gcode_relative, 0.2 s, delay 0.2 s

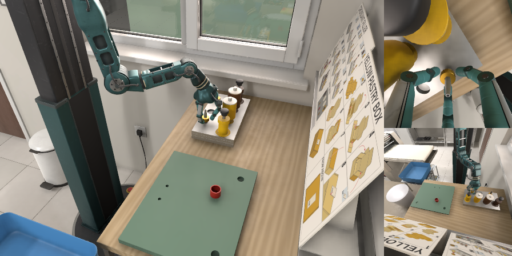R 388 227 69, 0 0 -100, -88 -47 0, 38, tips 0 -27 153, 23 13 152, -24 14 153. Base. Camera 793 -720 810, -35 71 -61, 90 44 -1

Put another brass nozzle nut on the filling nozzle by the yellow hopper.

G91 G1 X0.0 Y0.0 Z0.0 A0.0 B0.0 C-0.4 S16.0
M100 (thumb) 0.0 2.1 0.0
M100 (index) -2.1 -1.1 -0.2
M100 (middle) 1.6 -0.9 -0.1
